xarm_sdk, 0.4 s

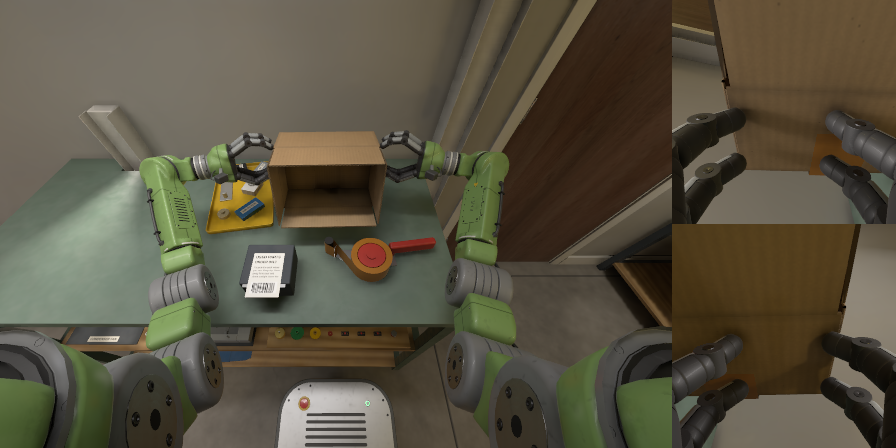R 662 -132 1060, 29 96 -6, 20 0 98, 54, tips 18 -36 147, 18 34 146, -18 35 146, -18 -35 146. L 653 177 1061, 34 -94 -7, -21 0 -98, 54, tips 18 36 147, 18 -34 146, -18 -36 146, -18 36 147. Base. Head 0 52. Camera 109 0 1471, 61 0 -79, 0 -100 0
right.set_servo_cartesian([662.2, -131.8, 1059.9, 93.6, -10.9, 162.7])
right.set_gripper_position(362)
right.move_thumb(18.3, -35.7, 146.7)
right.move_index(18.4, 33.9, 145.9)
right.move_middle(-18.4, 34.9, 146.3)
right.move_ring(-18.4, -35.1, 146.3)
left.set_servo_cartesian([653.2, 176.8, 1061.2, -93.9, -11.2, -159.4])
left.set_gripper_position(366)
left.move_thumb(18.3, 36.0, 146.6)
left.move_index(18.4, -34.2, 146.2)
left.move_middle(-18.4, -35.7, 146.5)
left.move_ring(-18.4, 35.5, 146.7)
base.move(0.0, 0.0, 0.0)
head.move(-0.1, 52.0)

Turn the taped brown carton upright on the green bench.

right.set_servo_cartesian([676.1, -131.6, 1057.4, 114.1, -36.0, 144.5])
right.set_gripper_position(377)
right.move_thumb(18.3, -35.6, 146.9)
right.move_index(18.4, 36.3, 146.7)
right.move_middle(-18.4, 34.6, 146.7)
right.move_ring(-18.4, -34.8, 146.7)
left.set_servo_cartesian([668.0, 174.1, 1059.3, -114.0, -36.0, -142.0])
left.set_gripper_position(381)
left.move_thumb(18.3, 35.2, 146.6)
left.move_index(18.4, -37.2, 147.1)
left.move_middle(-18.4, -35.3, 147.1)
left.move_ring(-18.4, 35.8, 146.7)
base.move(-0.1, 0.1, 0.0)
head.move(-0.2, 52.0)
